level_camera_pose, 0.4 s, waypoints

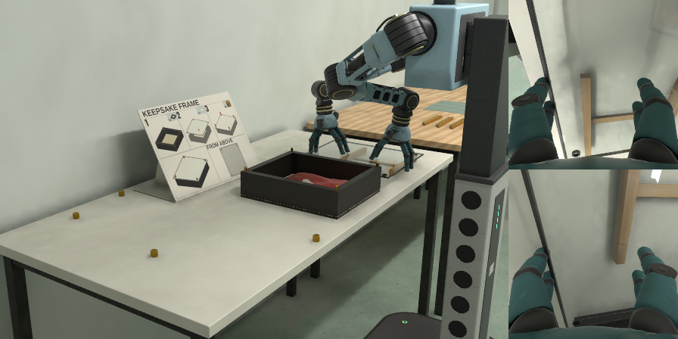R 270 598 2177, 12 99 -9, 81 -15 -56, 112, tips 19 -65 132, 19 66 131, -19 66 131, -19 -65 131. L 472 598 2039, -12 99 9, -81 -15 56, 112, tips 19 66 131, 19 -64 132, -19 -64 132, -19 66 131. Base. Camera 1446, 0 30 96, 100 0 0
R568650794512599491581485444112t500500500i500500500m500500500r500500500 L618650760488599509419485556112t500500500i500500500m500500500r500500500 B500500500

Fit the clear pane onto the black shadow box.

R569647793513599490581484444099t500516504m500500501r500519505 L616647761487599509419484556098i500524505m500523506
